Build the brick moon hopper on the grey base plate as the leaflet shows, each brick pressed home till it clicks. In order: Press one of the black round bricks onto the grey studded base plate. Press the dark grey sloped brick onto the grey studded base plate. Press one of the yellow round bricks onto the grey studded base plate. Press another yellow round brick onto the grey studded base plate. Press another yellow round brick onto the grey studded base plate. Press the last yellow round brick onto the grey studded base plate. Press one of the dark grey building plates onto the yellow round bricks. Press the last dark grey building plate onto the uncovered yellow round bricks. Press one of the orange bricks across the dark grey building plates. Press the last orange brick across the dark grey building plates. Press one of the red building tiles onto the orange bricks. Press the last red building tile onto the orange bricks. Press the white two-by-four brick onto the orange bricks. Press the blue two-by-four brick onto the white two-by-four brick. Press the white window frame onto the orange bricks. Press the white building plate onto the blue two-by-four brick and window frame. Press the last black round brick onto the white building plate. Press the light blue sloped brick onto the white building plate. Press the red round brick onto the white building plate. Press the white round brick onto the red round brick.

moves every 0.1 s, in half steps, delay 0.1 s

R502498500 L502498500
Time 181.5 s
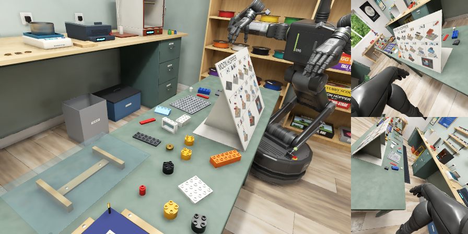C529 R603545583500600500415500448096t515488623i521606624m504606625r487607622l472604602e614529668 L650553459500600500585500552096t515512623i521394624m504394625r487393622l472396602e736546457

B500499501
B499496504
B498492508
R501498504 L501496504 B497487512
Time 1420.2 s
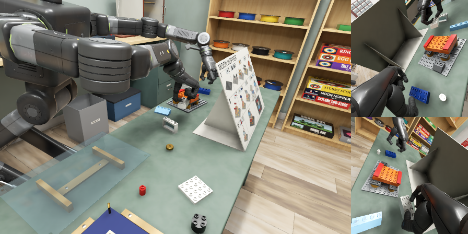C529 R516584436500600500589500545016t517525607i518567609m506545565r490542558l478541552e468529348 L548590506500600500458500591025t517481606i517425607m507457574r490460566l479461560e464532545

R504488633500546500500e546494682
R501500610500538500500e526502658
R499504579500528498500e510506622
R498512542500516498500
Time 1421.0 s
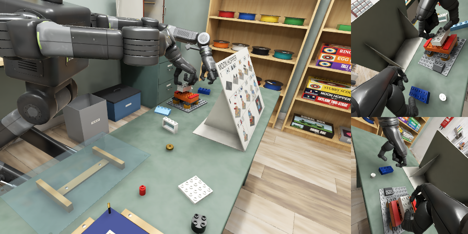C529 R517583468500600500600500509016t517525607i518567609m506545565r490542558l478541552e477528385 L548590506500600500458500591025t517481606i517425607m507457574r490460566l479461560e464532545

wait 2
R496502497
hold
R496502497500502500500
R496500497
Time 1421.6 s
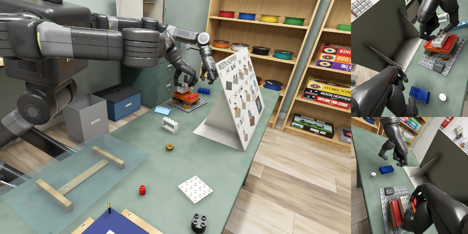C529 R517584469500600500600500509016t517525607i518567609m506545565r490542558l478541552e477529386 L548590506500600500458500591025t517481606i517425607m507457574r490460566l479461560e464532545

hold
hold
R496504497 L494506501
R497510495502500498500 L493516503
R497514495 L493528503
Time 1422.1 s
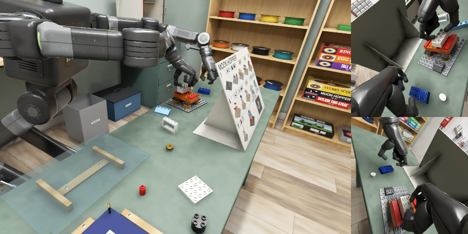C529 R517584469500600500600500508016t517525607i518567609m506545565r490542558l478541552e477529386 L548590506500600500458500591025t517481606i517425607m507457574r490460566l479461560e464532545

R496512497 L493534503
L492534500
L494530499t500498500i500503500
R496502497 L495522497t500496500i500505500
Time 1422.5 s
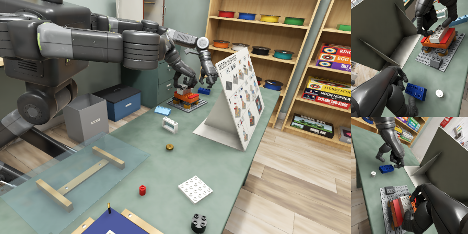C529 R517586468501600501600499508016t517525607i518567608m506545565r490542558l478541552e477530385 L547597507500600500458500591025t517481606i517425607m507457574r490460566l479461560e464535545

L495514497
L495506497i500505500
Li500505500
Lt500498500
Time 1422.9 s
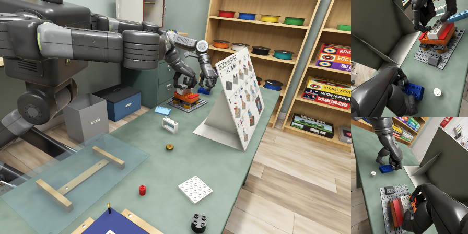C529 R517586468501600501600499508016t517525607i518567608m506545565r490542558l478541552e477530385 L547600507500600500458500591018t517477606i517430607m507457574r490460566l479461560e464537545

Lt501497500i501505500
Lt501496500i501505500
Lt500499499i500501499
Lt500497498i500503498m500500498r500500498l500499498
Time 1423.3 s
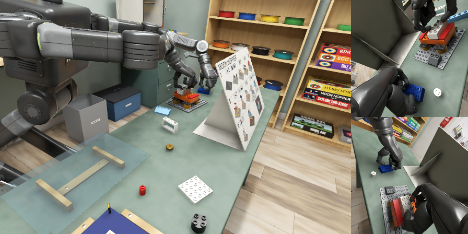C529 R517586468501600501600499508016t517525607i518567608m506545565r490542558l478541552e477530385 L547600507500600500458500591015t517476607i518434608m507457574r490460566l479461560e464537545

R496506497 Lm500500497r500500497l501500497
R496510497 Lt500496499i501505499m500500497l501500497
R496516497 Li501506498m500500497r500500497l501500498
R496520497 Lm500500497r500500497l500500498
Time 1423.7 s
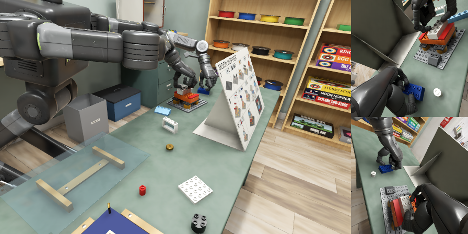C529 R517587468501600501600499508016t517525607i518567608m506545565r490542558l478541552e477530385 L547600507500600500458500591015t517475606i517433608m507457571r490460563l479461557e464537545

R496524497
R496528497 Lm500500497r500500497l500500498
R496530497
R496532497
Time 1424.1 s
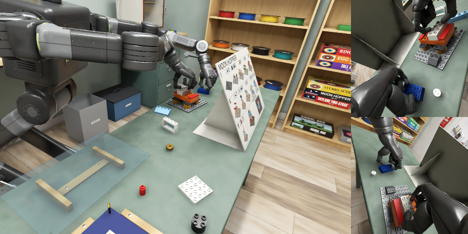C529 R517588468501600501600499508016t517525606i518567607m506545565r490542558l478541552e477531385 L547600507500600500458500591015t517475607i517433608m507457568r491460560l479461555e464537545

R496534497 Lm500499498r499499499l500499499
L498502500
hold
Lr500498499l500499499
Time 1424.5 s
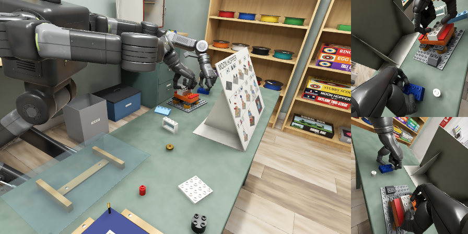C529 R517588469502600502600498508016t517525606i517568606m506545565r490542558l478541552e477532385 L547600507500600500458500591015t517475607i517433608m507456565r490459558l478460553e464537544

hold
hold
R499516496t500501500i500497500
R499504496t501500500i500499500e501496516
R498502498t500499500i500501500
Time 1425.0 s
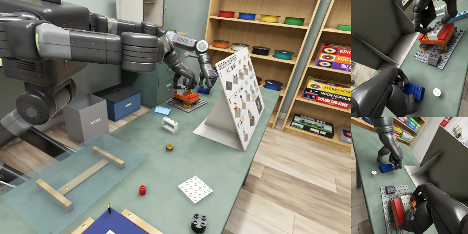C529 R517588469501600501600499508016t517525606i517567606m506545565r490542558l478541552e477532386 L547600507500600500458500591015t517475607i517433608m507456565r490458557l478459552e464538544

R496500497t500498500i500502500
Rt500497500i500503500 L495496497
R497496495i500503500 L494494499
R497490495t499498500 L495488497
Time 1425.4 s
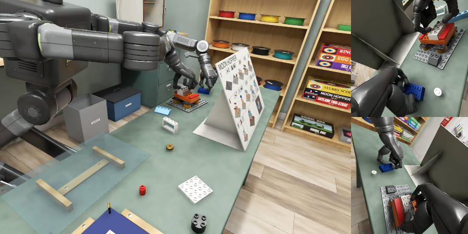C529 R517588469500600501600500508020t517522606i517570606m506545565r490542558l478541552e477531386 L548600507500600500458500591015t517475607i517434608m507456565r490458557l478459552e464537545

R497482493t499497500i499503500m500500501r500500501l500500501 L493484496
R496468477i499503501m500499505r500498503l500500503 L493480496
R498458451500502500500m500500506r501497504l500499503 L493474495500496500500
R499462412500504500500t500500501m500500506r500499505l500500503e494480438 L487446483500486500500e496472507
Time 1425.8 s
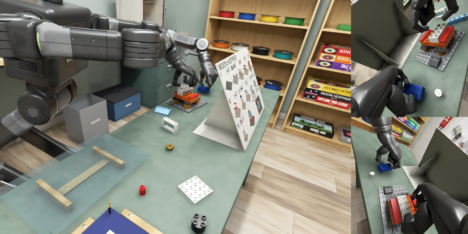C529 R517583466501600501600499508024t516519606i517573607m506544568r490540560l478541554e477529384 L547597507500600500457500590015t517475607i517434608m507456565r490458557l478459552e463536546

R499478380500504500500m500500505l500500502e489486412 L476418469502474500500e483450523
R498492363500506502500r500501503e479494398 L460404453502460498500e471436535
R499500361500506502500r500500502l500500502e473500399 L449412439500448500500e468428528
R501502372500506500500r500500502e467502410 L445440436500442500500e476430518
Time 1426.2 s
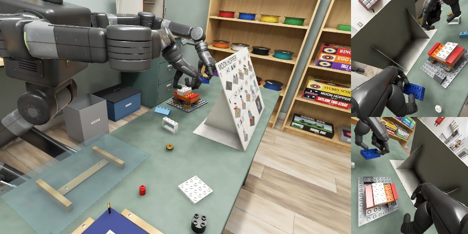C529 R518579443501600501600499505024t516520607i516574607m506544574r490540564l478541557e474525364 L542581501501600501440500580015t517475607i517434608m507456565r490458557l478459552e459526552

R502504378e465504418 L447470437500442502500e484440499
R500502384500504502500l501499502e461504427 L449490437500444502500
R500502386500506502500e458502433 L449498439500446502500e507470485
R500500386l501499500e456502436 L449500439500444500500e516498483
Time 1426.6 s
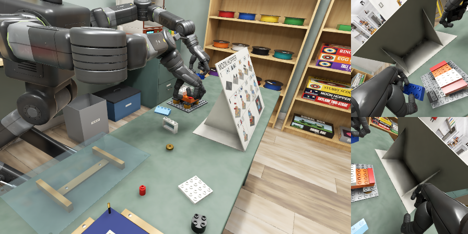C529 R518579418500600501600500501024t516520607i516574607m506544574r490540566l478540559e465525343 L532575488500600501414500551015t517475607i517434608m507456565r490458557l478459552e454511553

R500504378498504500500l500499500e448504435 L446504434498440500500e527510475
R500502364498506500500e438504433 L445502430498436500500t498497498
R500502353500508500500e430506433 L448498433498442500500
R499504351500506500500e428504441 L458502447500454500500
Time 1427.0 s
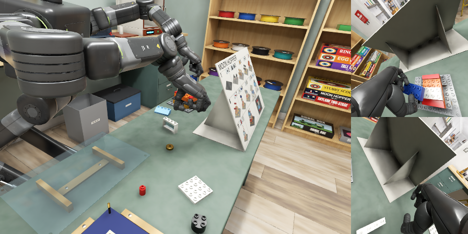C529 R519579393500600500600500498024t516520607i516574607m506544574r490540566l478539559e451526326 L522575476500600500401500512015t517475607i517433608m507456565r490458557l478459552e459509548

R499502349500506500500e428504449 L472510466500468500500
R501500349500506500500e431502458 L487520483
R500510355500506500500e439506468 L495526495500494502500
R501518362500506500500 L498522500
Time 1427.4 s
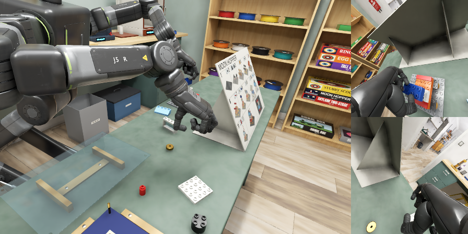C529 R519579363500600501600500494024t516520607i516574607m506544574r490540566l478539560e433527313 L517577470501600500400501493015t516475607i517433608m507456565r490458557l478459552e464507539

R500540386 L496514499
R500558416498504500500
R497558453 L498502498
R498542479
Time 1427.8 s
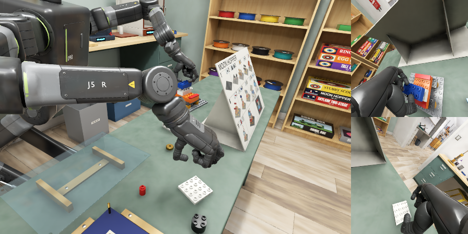C529 R520587342500600500600500490024t516520607i516574607m506544574r490540566l478539560e423529308 L517579470500600500400500493015t516475607i517433608m507456565r490458557l478459552e465508539

R497522493
R498510500
hold
R498502500
hold
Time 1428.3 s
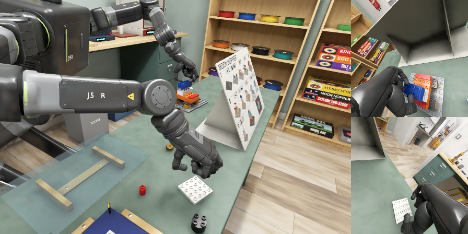C529 R520591341500600500600500490024t516520607i516574607m506544574r490540566l478539560e422531308 L517579470500600500400500493015t516475607i517433608m507456565r490458557l478459552e465508539

hold
hold
hold
L498502498
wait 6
L496506499498498498500
L496512499497496495500
L496516499
L496512497
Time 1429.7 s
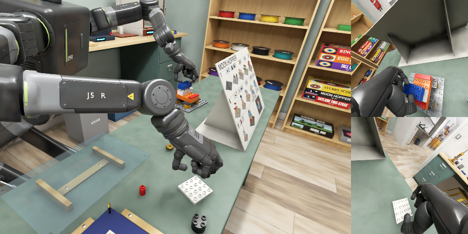C529 R520591341500600500600500490024t516520607i516574607m506544574r490540566l478539560e422531308 L517580470501600499400501491015t516475607i517433608m507456565r490458557l478459552e465509539

L498506498
Lt501497498i501505498
hold
hold
hold
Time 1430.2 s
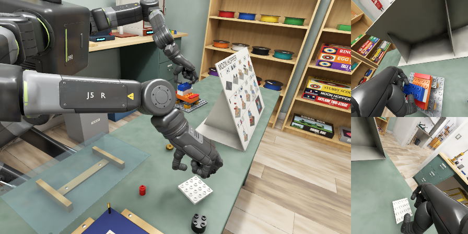C529 R520591341500600500600500490024t516520607i516574607m506544574r490540566l478539560e422531308 L517582470502600498400502491015t516475607i517433608m507456565r490458557l478459552e465510539

L496508497
L496514497
L496518497
L496522497
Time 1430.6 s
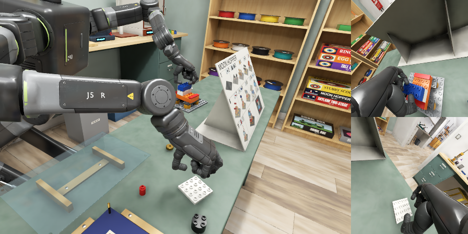C529 R519591341500600500600500490024t516520607i516574607m506544574r490540566l478539560e422531308 L517582470502600498400502491015t516474606i517433608m507456565r490458557l478459552e465511539

R500504498 L498526500
L496530499
L496530499
L498534500
